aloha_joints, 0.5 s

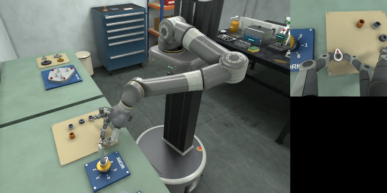R joints -86 96 -71 127 110 55 43, 578 81 881, 54 -21 -82, -34 -94 2, 29, tips 0 -27 176, 30 123 158, 0 25 178, -30 125 157. Torso joints 863. Base. Camera 848 678 1551, -54 -62 -58, -75 66 -1
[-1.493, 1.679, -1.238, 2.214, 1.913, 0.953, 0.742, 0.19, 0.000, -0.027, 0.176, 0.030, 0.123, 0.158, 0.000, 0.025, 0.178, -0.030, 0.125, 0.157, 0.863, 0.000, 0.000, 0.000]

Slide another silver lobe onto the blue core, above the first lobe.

[-1.493, 1.679, -1.238, 2.214, 1.913, 0.953, 0.742, 0.04, 0.000, -0.020, 0.174, 0.030, 0.117, 0.163, 0.000, 0.013, 0.175, -0.030, 0.118, 0.163, 0.863, 0.000, 0.000, 0.000]
